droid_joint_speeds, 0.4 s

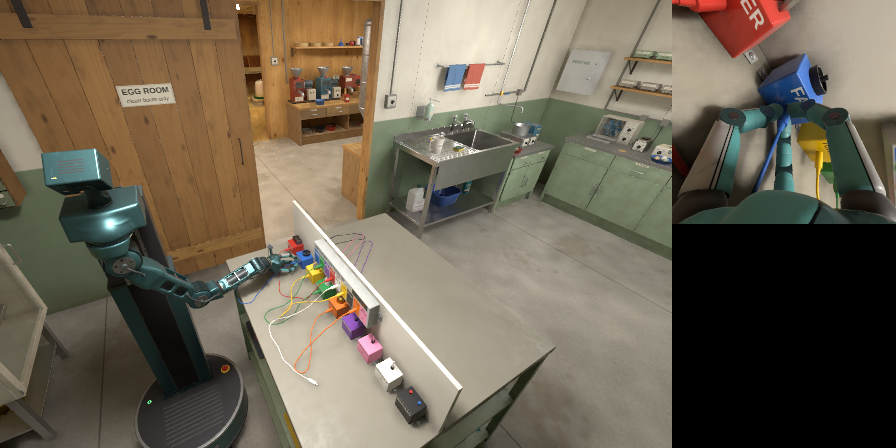R joints -100 26 74 33 -53 39, -54 645 891, 1 95 -33, 87 15 47, 6, tips 0 -10 150, 11 7 150, -10 6 150. Torso joints 644. Base. Camera 1079 210 1943, -71 42 -56, 49 87 3

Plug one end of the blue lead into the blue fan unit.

[0.00, 0.04, -0.06, 0.01, 0.02, -0.02, 0.79, 0.000, 0.000, 0.000, 0.000, 0.000, 0.000, 0.000, 0.000, 0.000, 0.000, 0.000, 0.000, 0.000]
